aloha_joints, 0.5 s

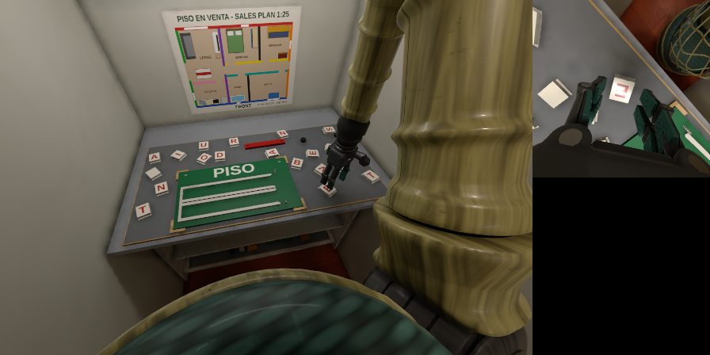R joints 148 10 -30 132 27 -17 -71, 475 -471 83, 0 0 -100, -24 97 0, 57. Torso joints 633. Head -25 48. Camera 122 -34 649, 61 -28 -74, -42 -91 0
[2.579, 0.182, -0.530, 2.300, 0.476, -0.302, -1.245, 0.51, 0.633, -0.436, 0.839]

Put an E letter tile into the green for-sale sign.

[2.518, 0.250, -0.487, 2.283, 0.461, -0.218, -1.264, 0.51, 0.633, -0.435, 0.838]
